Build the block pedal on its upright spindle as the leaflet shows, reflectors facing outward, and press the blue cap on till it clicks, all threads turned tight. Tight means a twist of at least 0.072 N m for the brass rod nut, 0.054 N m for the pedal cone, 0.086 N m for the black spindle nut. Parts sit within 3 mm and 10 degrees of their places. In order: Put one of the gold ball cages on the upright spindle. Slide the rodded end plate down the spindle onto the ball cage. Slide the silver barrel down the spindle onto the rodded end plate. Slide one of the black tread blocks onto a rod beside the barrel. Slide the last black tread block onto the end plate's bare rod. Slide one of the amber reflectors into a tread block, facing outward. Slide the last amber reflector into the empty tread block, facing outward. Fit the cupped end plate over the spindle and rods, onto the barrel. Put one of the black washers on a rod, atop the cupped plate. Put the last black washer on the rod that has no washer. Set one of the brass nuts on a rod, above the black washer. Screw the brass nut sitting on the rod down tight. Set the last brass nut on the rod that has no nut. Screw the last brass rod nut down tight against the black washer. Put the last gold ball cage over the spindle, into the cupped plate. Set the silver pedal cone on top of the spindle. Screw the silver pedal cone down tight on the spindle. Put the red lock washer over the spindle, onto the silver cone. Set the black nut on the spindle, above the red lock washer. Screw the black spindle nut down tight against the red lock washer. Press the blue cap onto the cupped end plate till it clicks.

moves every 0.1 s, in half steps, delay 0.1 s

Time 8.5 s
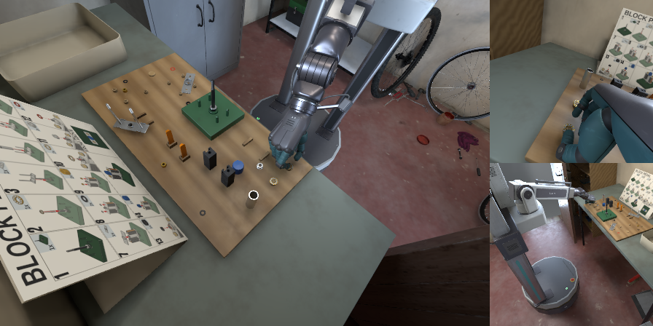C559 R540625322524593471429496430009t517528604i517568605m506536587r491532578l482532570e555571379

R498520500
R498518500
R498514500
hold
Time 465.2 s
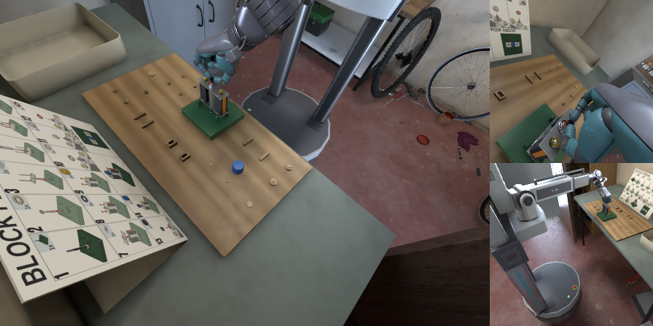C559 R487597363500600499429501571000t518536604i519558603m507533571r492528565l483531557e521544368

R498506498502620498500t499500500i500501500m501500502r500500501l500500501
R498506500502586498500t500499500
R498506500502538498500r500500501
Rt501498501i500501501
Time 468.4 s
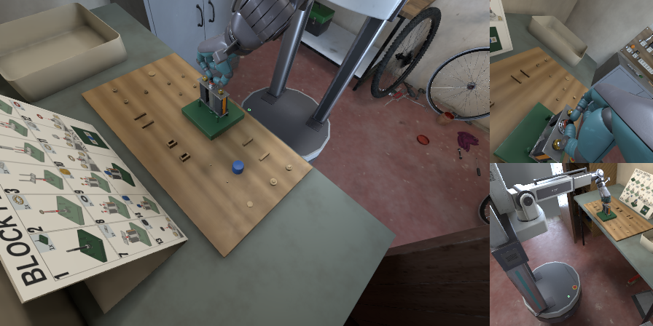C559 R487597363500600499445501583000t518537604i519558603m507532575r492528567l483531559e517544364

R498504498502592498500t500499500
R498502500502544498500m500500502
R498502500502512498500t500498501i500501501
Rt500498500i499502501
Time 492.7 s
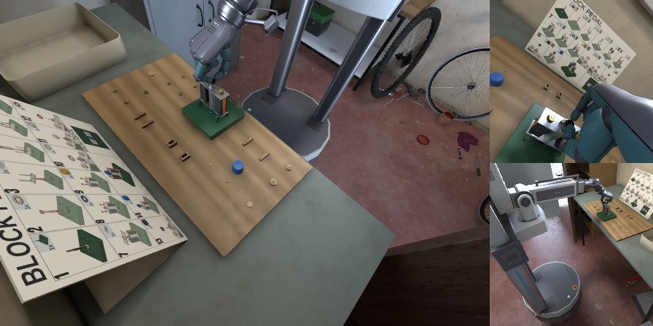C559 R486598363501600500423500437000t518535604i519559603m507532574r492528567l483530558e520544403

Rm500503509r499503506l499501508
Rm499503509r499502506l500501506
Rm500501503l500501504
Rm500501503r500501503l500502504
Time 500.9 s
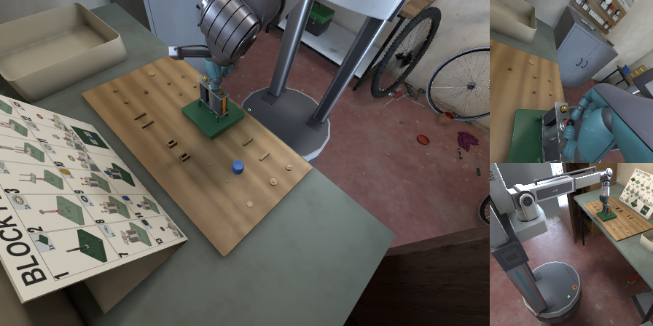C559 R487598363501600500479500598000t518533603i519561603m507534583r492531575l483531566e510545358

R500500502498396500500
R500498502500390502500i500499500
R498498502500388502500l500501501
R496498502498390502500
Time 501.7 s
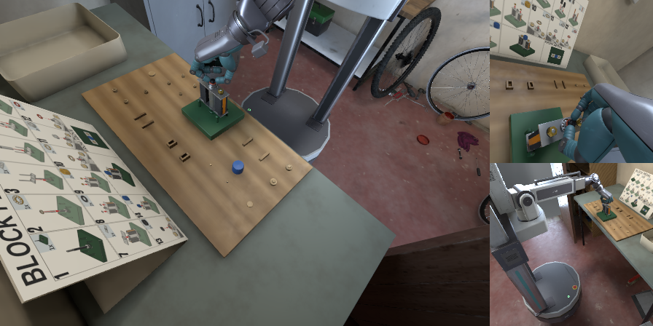C559 R487598363502600501401502483000t518534603i519561604m507534583r492531575l483532566e525544394

R496498502496392502500
R494498502496396500500
R494498500496424502500i500500499
R494498498496464502500
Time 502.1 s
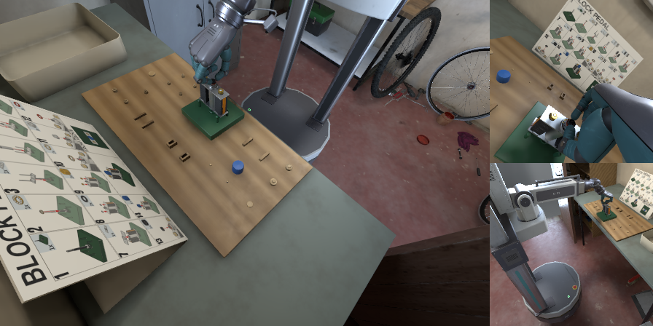C559 R486598363501600501440501420000t518534603i519561604m507534583r492531575l483532566e515544406

Ri500501500m500501502r500500501l500500502
Ri500501501m500501503
Rm499502504r499500502l499501504
R500500500t499504501i500497501
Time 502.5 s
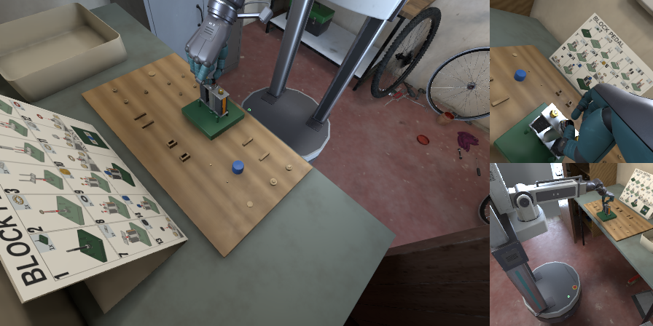C559 R486598363500600500447500415000t518534603i519562604m507535585r492531577l482532568e514545407

R500502502502500498500t499505501i500496500
R500502502i500496499
Rt500499499i500499499
Rt501502498i501496498m500499498r500499498l501500500
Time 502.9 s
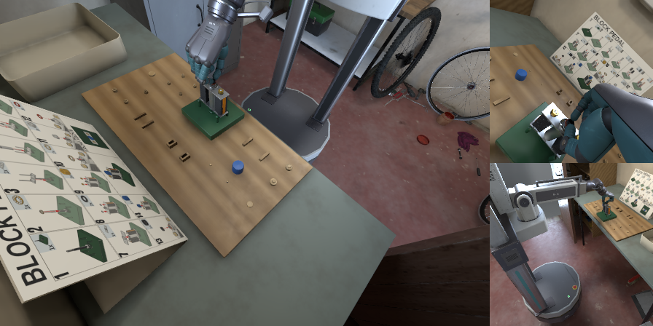C559 R486598363501600500447501415000t518537604i519559604m506536587r491531578l482532570e514544407

Rt501502497m501498496r501499496l501499497
hold
Rt500504498i500496498m500498496r501499496l501499496
Rt500505498i501495498m500499496r500499496l501500497
R500502500500502500500r500499496
R500502500500506500500t500506497i501494497m500500497
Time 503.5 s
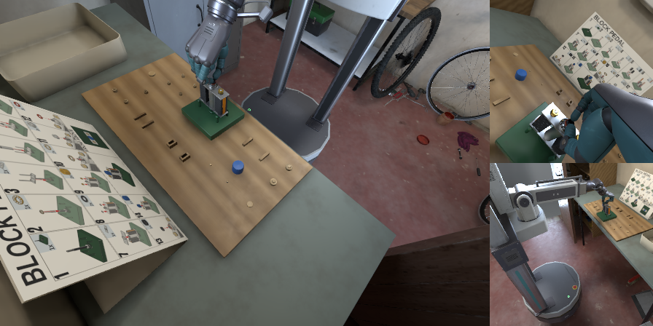C559 R486598363501600500447501415000t518537604i519558603m506534581r492530573l482531565e514544407

R500502500500512500500t501507496i501493496
R500502500500516500500i501492496r500500498
R500502500500536500500t501508496
R500502500500564500500t501509495i502491495l501500500
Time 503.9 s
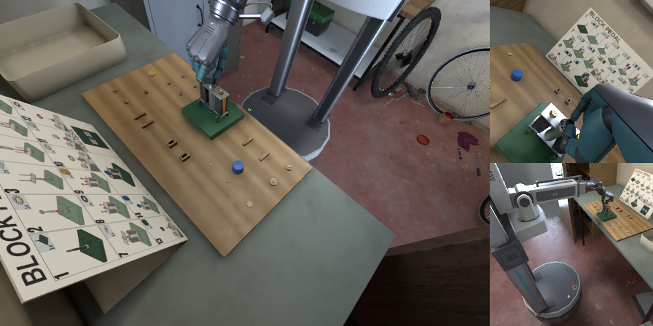C559 R486598363501600500438501421000t518537604i519558604m507534579r492530572l482531564e517544405

R500502500500572500500
R500502500502566500500t501510494i502490494m500500499r500500498l501500499
R500502500502554500500
R500502500500546500500t502511493i502489493m500499498r500500497
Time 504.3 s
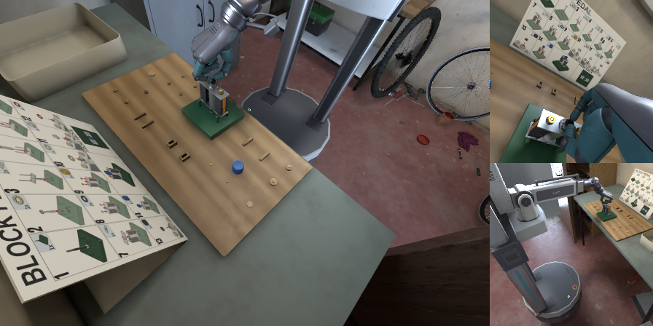C559 R486598364501600500409501459000t517537604i519558604m507534578r492530571l483531563e524544397

R500502500500544500500
R500502500502544500500t502513492i502488492m500499498r499500497l501500499
R500502500502542500500
R500504498500542500500t502514492i502487492m500500498
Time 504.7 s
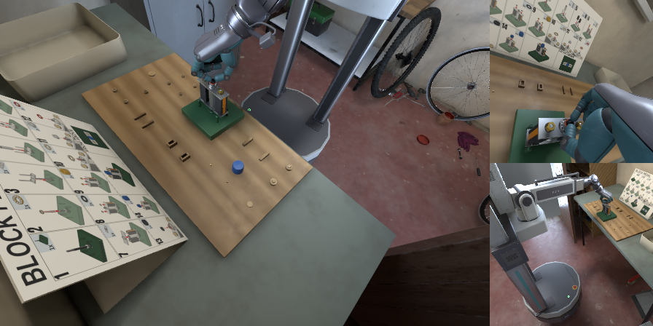C559 R487598364501600500401501490000t518537604i521558603m507533576r492530569l483531562e526544390

R500504498500542500500
R500504498502544500500t502515491i499486491r500500497l501500499
R500504500502544498500t503516490i502485490m500500499
R500504500502544498500
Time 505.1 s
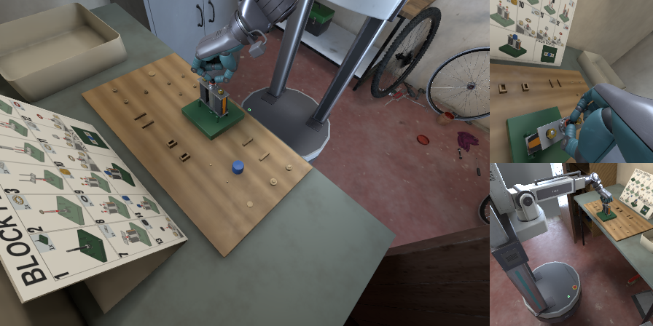C559 R487598363500600500402500521000t517537604i520558604m507533575r492530568l483531560e526544382

R500504500500544500500t503517489i502484489m500500498r500500497
R500504500500542500500t504518488l501500499
R500504500502544498500t504518487i503483488m500500498r500500497
R500504500502544498500
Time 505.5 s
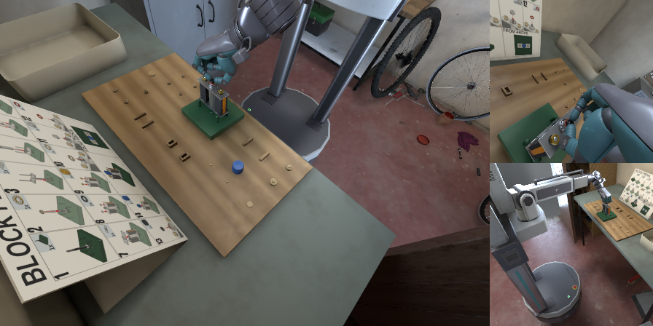C559 R487598363500600500413500550000t517537604i520558604m507533573r492529566l483531559e524545373

R500504500500544500500t504520486i503482487m500500498
R500504500500544500500
R500504500500544498500
R500504500500544498500t504521485i504482486m500499499r499500498l500500499
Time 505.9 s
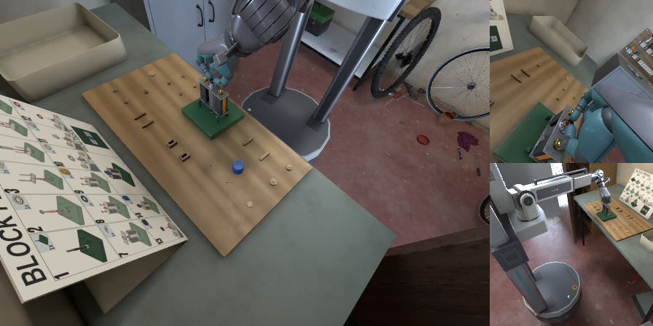C559 R487598363500600500433500574000t517537604i519558604m507533571r492529565l483531558e519545366

R500504500500544498500
R500504502502542498500
R500504502502536498500
R500504502500526500500
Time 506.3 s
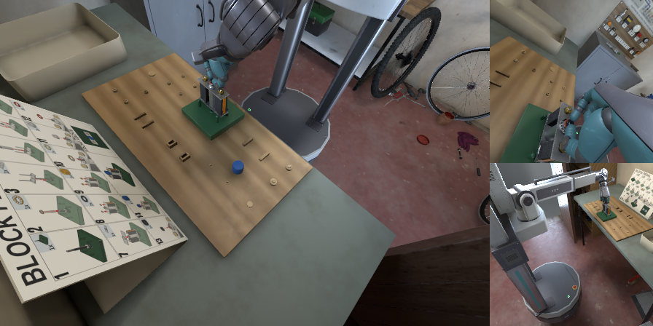C559 R487598363501600500458500591000t517537604i519558604m507532571r492529564l482531557e513545360

R500504502500518500500
R500504502500516498500
R498500500500500500500
hold
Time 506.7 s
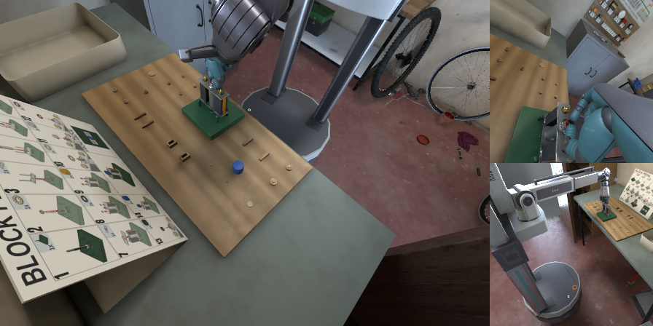C559 R487598363501600500469500595000t516537604i519558604m507532570r492529564l482531557e512545359

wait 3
Rt505519487i504483488m500500499
R498498502t502509495i501492495
Rt500499500i500501500m500500501r500501500l501500500
Rm500500501r500499500l499500500
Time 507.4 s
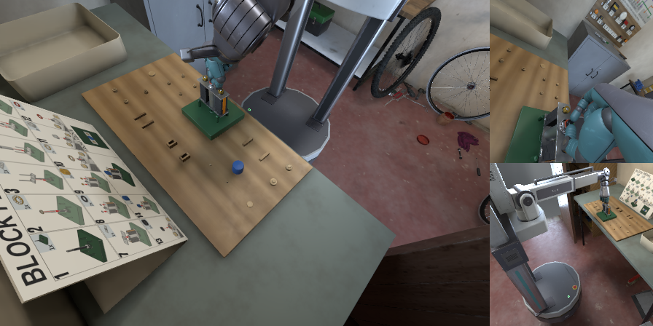C559 R487598363500600500466500594000t516537605i519558604m507532570r492529564l482531557e512545359

Rt500499500r500499500l500500501
Rt500499500i500502501r500499500l501500500
Rt500497501i499503501l501500500
Rt500498500r500501500
Rm500501507r500501505l500500506
Rt501500499i500501500m500501506r500500506l500500505
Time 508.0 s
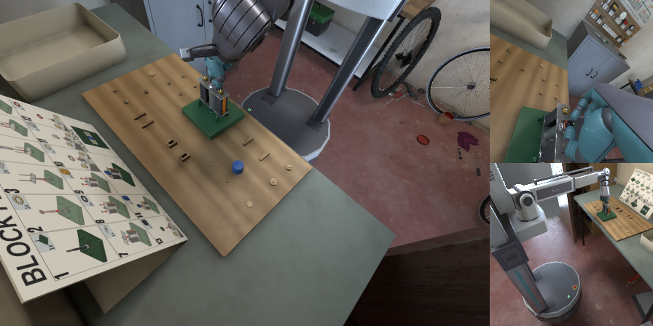C559 R487597363500600500466500594000t516534605i518561605m507532571r492529565l482531557e512545359

R500500500500492500500m500503508r500500506l500501509
R500504500500456500500m500502508r499502508l500501505
R500506500500418500500m500502506l500501505
R500502502500400500500r499502505l500502504
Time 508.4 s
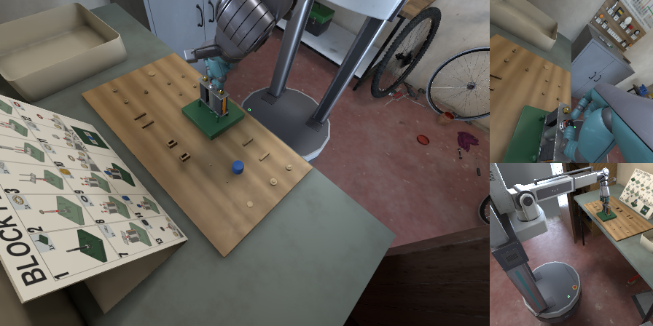C559 R487598363500600500447500585000t517534604i518562605m507534581r492530574l482531565e518545364

R498500502498394502500m499501503l500501505
R496500502498394502500m499501503
R496498502500400502500l500500501
R498498502500436502500m500501502l500500501
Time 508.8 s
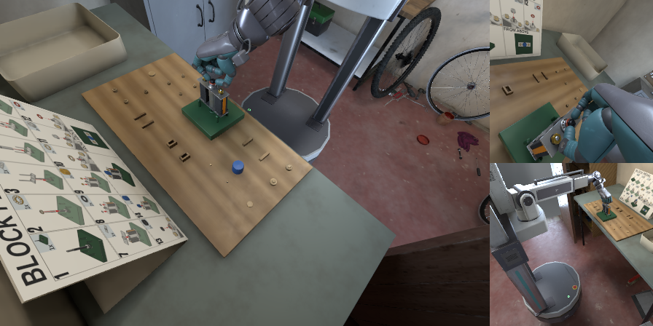C559 R487598363501600501403501525000t517534604i518562605m506535585r491531578l482532570e526545383

R498498502498476502500
R498500500
Rm500500501
Rt500502500i500498500
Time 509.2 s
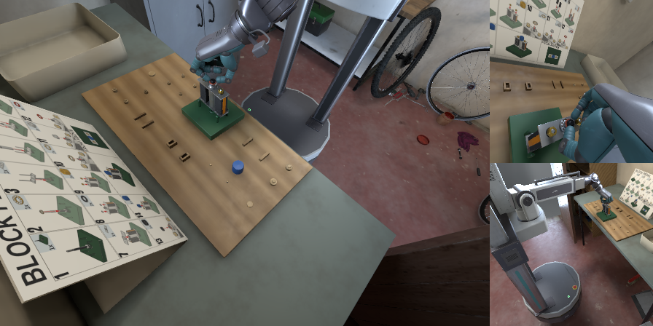C559 R487598363500600500400500506000t517534604i518562605m506536586r491531578l481532570e527545387

R496502502500504500500t500505500i501495499
R496504502498506498500
Ri500500499
R498502500500502500500t500500499i500498499l501500500
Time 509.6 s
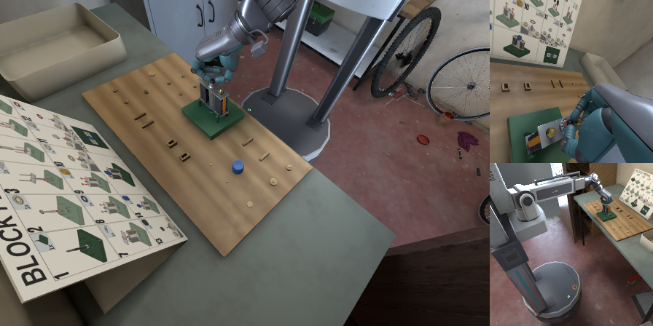C559 R487598364501600499400501509000t517536605i519560604m506536587r491531578l481532570e527545386

Rt501503497i501495497m500499497r500499497l501500498
Rt501505496i501493496m500498496r500499496l502499496
Rt500503498i500497498m500498496
Rt500503498i500499500m500498496r500499496l501499496
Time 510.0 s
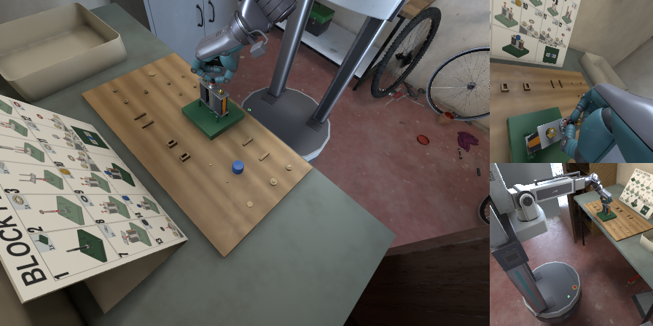C559 R487598364500600499400500509000t517536604i519558603m506534583r491530575l483531567e527545386

Ri500498500m500499496r500499496
hold
Rm500501499l501501501
Rm500501501
Rr500501500l500501502
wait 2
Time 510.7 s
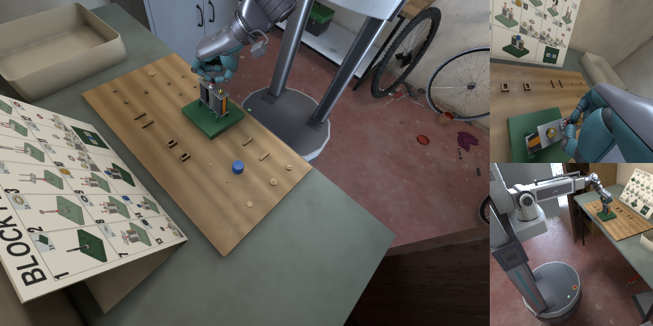C559 R487598364500600499400500509000t518537604i519558603m506534581r491531573l482531565e527545386

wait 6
R498502500500504500500
R498502500500508500500
R498502500500512498500
R498502500500518498500
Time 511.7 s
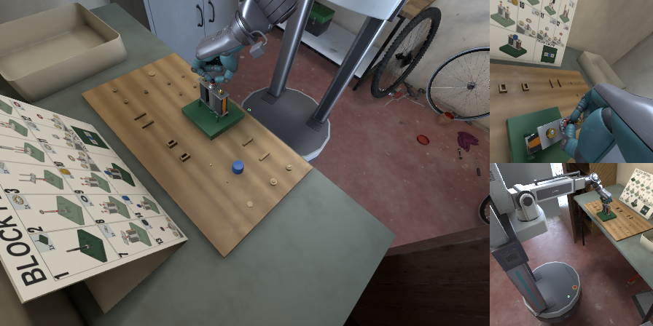C559 R487598364500600499401500514000t518537604i519558603m506534581r491531573l482531565e527545385

R498502500500530500500
R498502500500538500500
R498504498500542498500
R498504498500542498500t501503497m500500501l501500501
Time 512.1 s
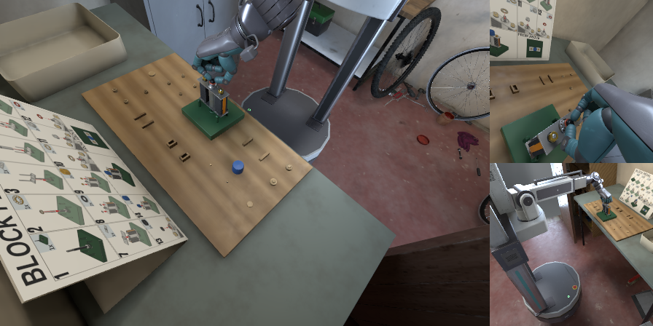C559 R487598364500600499408500538000t517537604i519559603m506534581r491531573l482531565e526545378

R498504500502538500500
R498504500502532500500t502505496i500496499m500500499
R496504500500518498500
Rt503507495i501495499r500499497l501500500
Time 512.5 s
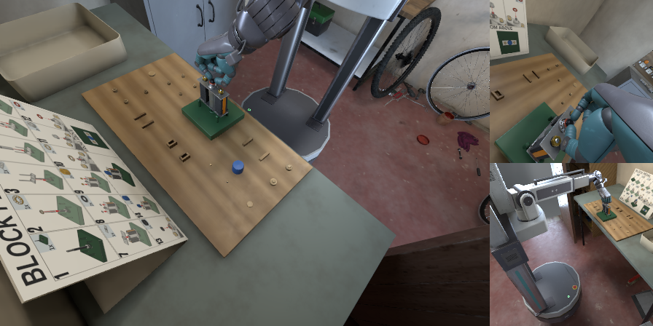C559 R487598364500600499418500557000t516536604i519559603m507534580r491531573l483531565e524545373

R496504500
Rt503508494i501494498m500499499l501500499
Rt502507496i501496498
Rt500502498i500499499m500500499r500500499
R496502498t500499500i500501500m500501501r500500501l500500501
hold
Rt500498500i500501501
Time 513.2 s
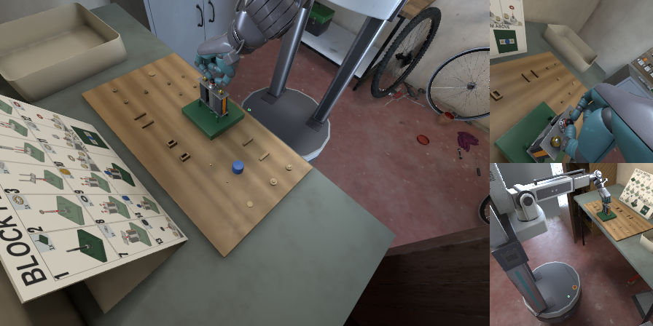C559 R487598364500600499418500557000t516536604i519559603m507534579r492530573l483531564e523545373

Rt500498500i499502501
Rt500498500
Ri499502500
Ri500501500
hold
Rm500500502r500501502l500501502
R498500500500496500500t501500500i500500501m500501503r500501503
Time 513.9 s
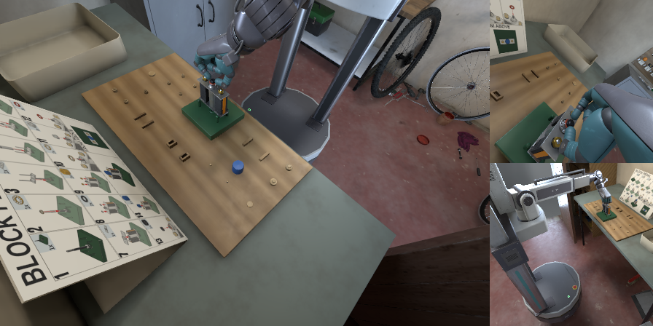C559 R487598363500600499418501557000t516533604i519561604m507535581r492530574l482531565e523545372

R498500502502470500500l500501502
R498502502502444502500m500501503r500501503l500501502
R498502502500430502500l500500504
R496500502500432500500m500501502l500500504
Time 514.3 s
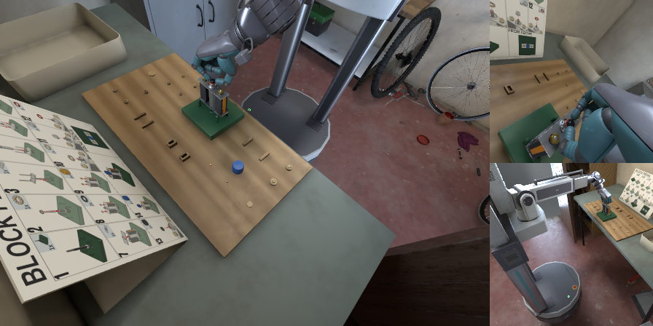C559 R487598363500600500404500527000t517533604i519562605m507536584r492531577l482532568e526545381

R496500502500456500500m500500502
hold
R500500500498496500500
Rm500500501
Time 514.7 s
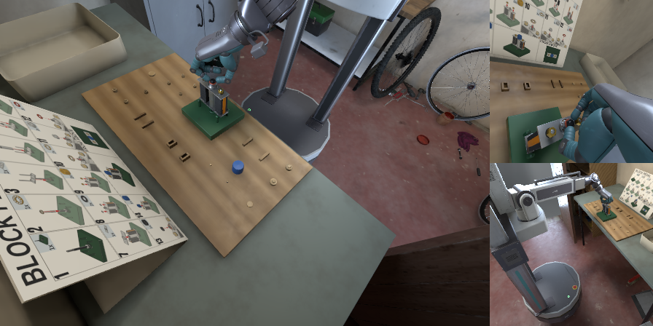C559 R487598364500600500400500507000t517533604i519561605m507536586r492532578l482532570e527545386

R498500500
Rt500502500i500498499
Rt500505500i500495499
R498502500500502500500
Rt500504500i500501500
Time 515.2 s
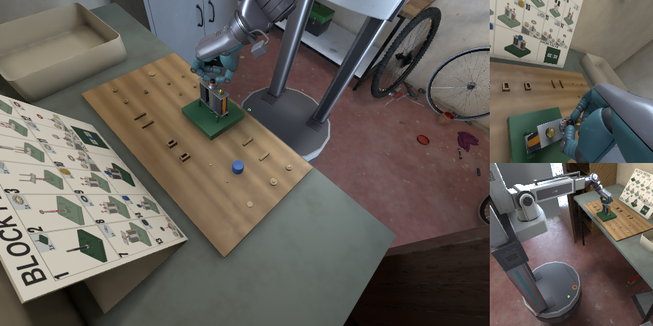C559 R487598364500600500400500508000t517536604i519559604m507536587r492532578l482532570e527545387

Rt500500499i500499499
Rt501503497i501496497m500499497r500499497l500500498
Rm500499496r500499496l501500497
Rm500498496l501499497
Ri500497499m500499496r500499496l501499497
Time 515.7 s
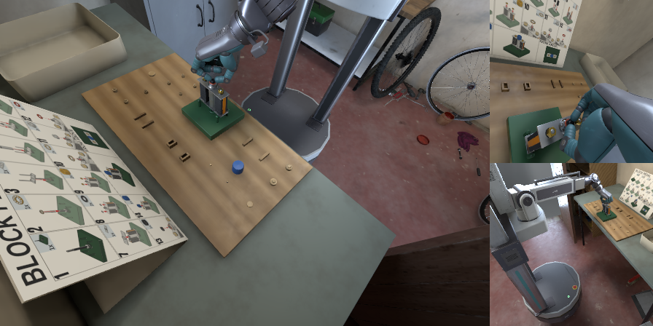C559 R487598364500600500400500508000t518536604i519558603m507535583r492531575l483532567e527545386

Rt500504498m500499496r500499496l501500497
Rt500505498i500496499r500499496
Rt500505497i501495498
Rt500506496i501494497
Rt501507496i502493497
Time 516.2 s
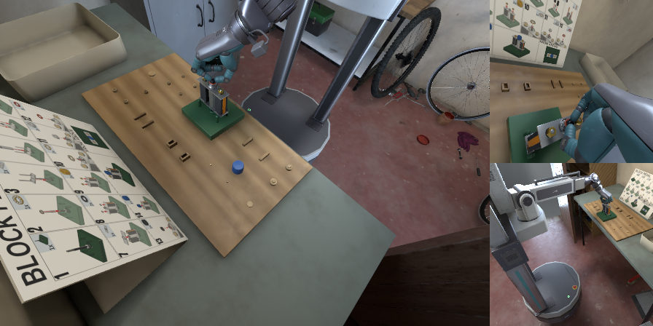C559 R487598364500600500400500508000t518537604i519558603m507534579r492530572l483531564e527545386

Rt501508495
Rt501509495i502492496m500500499r500500498
hold
Rt500511493i500491495m500500498r500500497l501500500
hold
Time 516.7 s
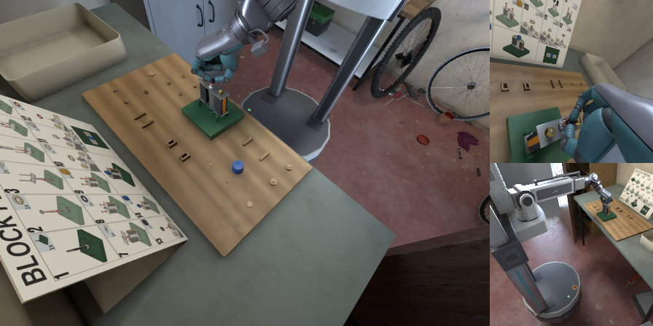C559 R487598364500600500400500508000t518536604i521557603m507534579r492530571l483531564e527545387

Rt501512492i501490494l501500499
hold
Rt502513491i502488493m500499499r499500497
R498504498500504500500
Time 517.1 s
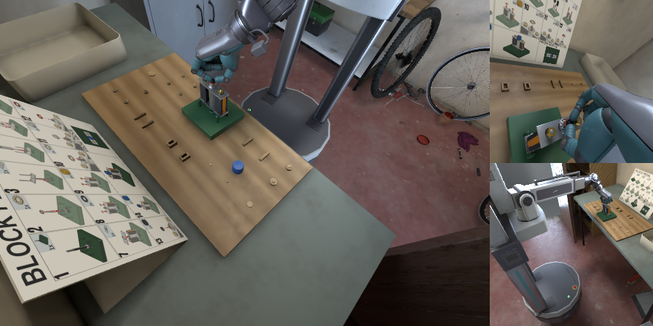C559 R487598364500600500400500508000t518537604i522557603m507534577r492530570l483531562e527545387

R498504498500508500500t501515490i500488493m500499498r500500497l500500499
R498504500502512500500
R498504502502518498500t503516489i502487492m500500498r500500497l501500499
R500504502500528498500
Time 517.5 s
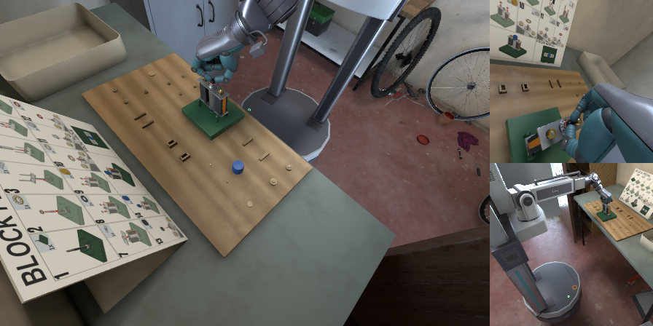C559 R487598363499600500401499515000t516537605i519558604m507533576r492530568l483531561e527545384

R500504500500536500500t504517488i503485491m500500498r500500497
R498504500500532500500
R498504500500522500500t504519486i503484489m500500498l501500499
R498504500500516498500
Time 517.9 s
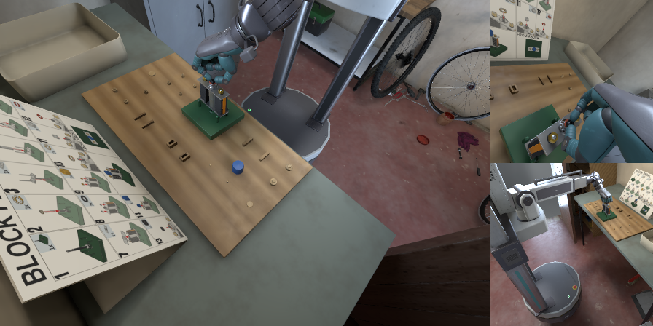C559 R487598364499600500406500535000t516537605i520558604m507533574r492530567l483531560e526545379

R498504500500516498500t505520485i503483488r499500497
R498500500500498500500
Rt506521484i503482487m500500498l500500499
hold
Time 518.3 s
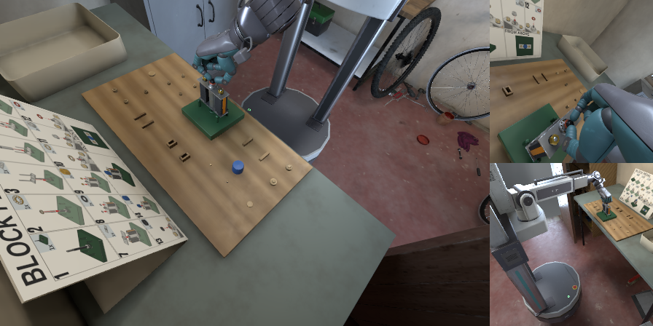C559 R487598364499600500407500538000t515537605i519558604m507533573r492529565l483531558e526545378

Rt506522483r500500498
hold
Rt504516489i502486491l501500500
Rt501505497i500496498r499500500l501500500
Rt500499500i500501500l500500501
R498500500l500500501
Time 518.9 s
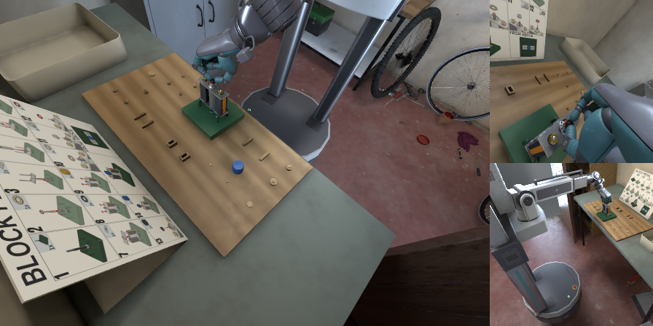C559 R487598364499600500407500538000t515536605i519558604m507533571r492529564l482531557e526545378

Rt500498500i500502500
Rt500498500m500500501r500500501
Rt501498500i499503501m500501507r500500505l500500502
Rt501499499m500502509r500499506l501500506
Ri499502500m499502509r500501509l500501510
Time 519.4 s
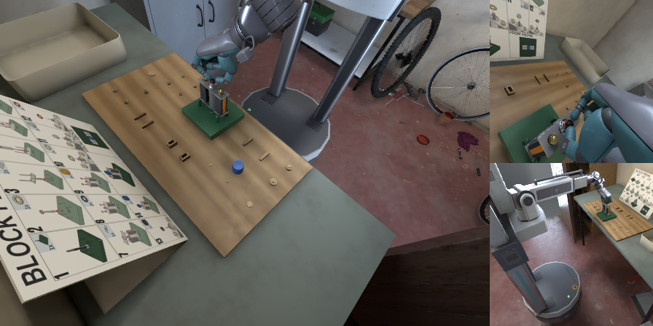C559 R487598364499600500407500538000t516534605i519561605m507534576r492529569l482531560e526545378

Rt501500500m499502508r500502508
Rt501500500m500501503r500501503l500500505
R498496500m500501503r500501503l501501504
R498488500m500501503l500501502
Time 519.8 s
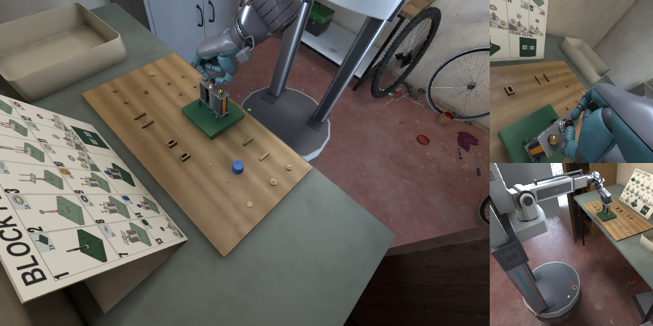C559 R487597364499600500407500538000t517534604i518562604m507535583r492530576l482531568e526544378

R498480500l500501502
R498474500l500501502
R498474500m500500502
R498482500
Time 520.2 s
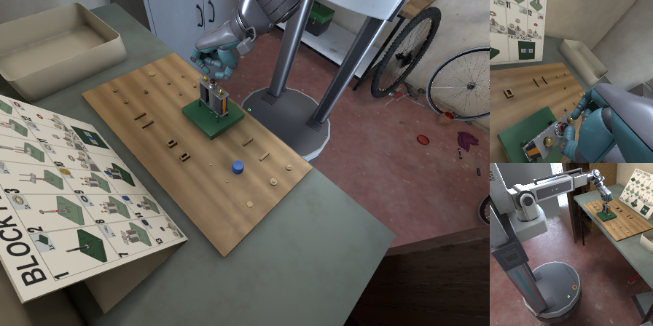C559 R487592364499600500407500538000t517534604i518562604m506536586r492531578l482532570e526540378

hold
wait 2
Rt500499501i500502503m500501501
Rt501491509i498511511m499506509
Rt502479515i499525516m498522528
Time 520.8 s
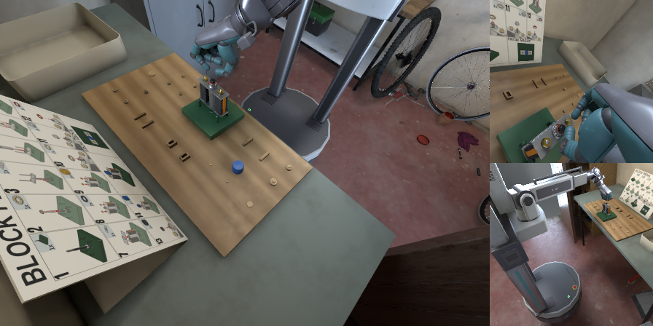C559 R487591364499600500407500538001t517533605i518563606m506536587r492531578l482532570e526539378

Rt498463516i502535512m497549535
Rt499468510i506530504m499556526
Rt497476503i505515499m501547510
Ri504507498m503527500
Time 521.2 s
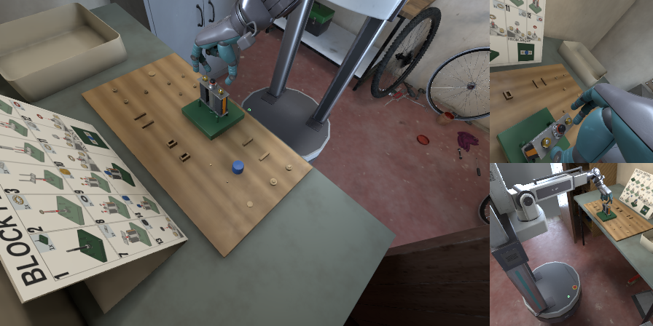C559 R487591364499600500407500538080t517498622i521600620m504587624r492531578l482532570e526539378

Rm502512499
Rt499500500m501501500
R501496492t499504500i501497501m500494500
R505488482500498500500t500508500i500494502m500490500
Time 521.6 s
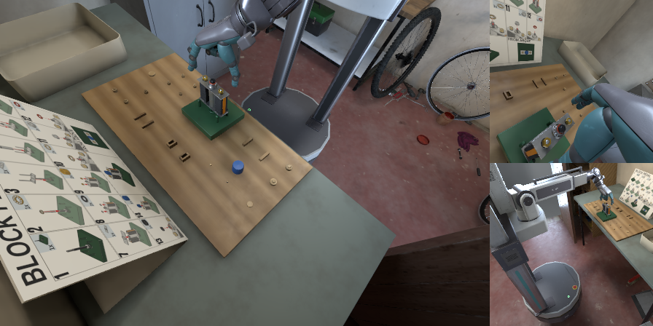C559 R487591363499600500407500538093t515491622i523604619m506603623r492531578l482532570e526539378

R512482469t500511500i500491503m500489500
R517478457500498500500t500511500i500492502m500489500
R520482445500496500500t500511500i500493502m500489500
R524492433500494500500t500511500i500493501m500489500
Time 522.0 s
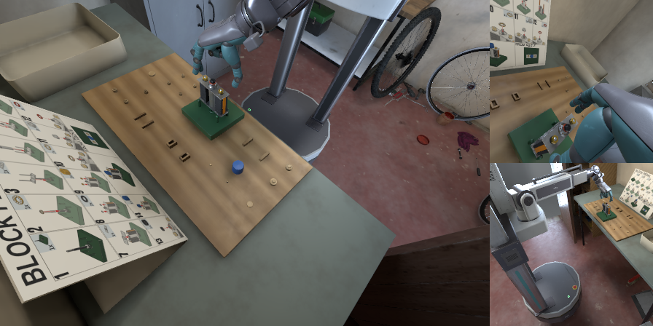C559 R490587356499600500407499537074t515503622i524594622m506590623r492531578l482532570e529536370

R529514426500494498500t500509500i500491501m500489500
R531540422500494498500t500507500i500490501m500495500
R529560424500494500500t500505500i500489500m500495500
R529568424498492500500t500505500i500490500m500496500
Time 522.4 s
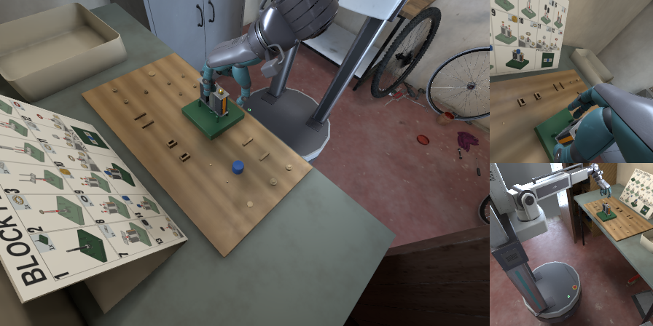C559 R496592340499600501405499533053t515514622i524584623m506579623r492531578l482532570e534542356

R527568428498492498500t500506500i500498500
R528566432498492498500t500499500i500498500
R524558441t499500500i500498500
R519554453500496500500t499500500
